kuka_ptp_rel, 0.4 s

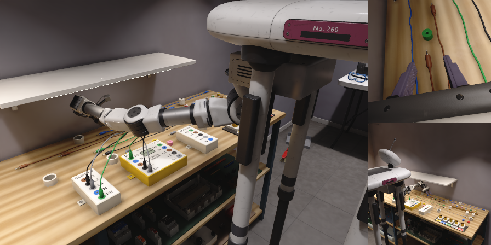R joints -39 74 70 37 67 93 94, 887 83 54, -1 -76 -65, -100 1 0, 48. Torso joints 677. Base. Camera -164 662 611, 64 -63 -43, -70 -71 0

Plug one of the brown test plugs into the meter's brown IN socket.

PTP_REL {A1 1.16, A2 -1.49, A3 0.34, A4 0.22, A5 0.51, A6 -2.37, A7 -0.24}
GRIP(20.3)
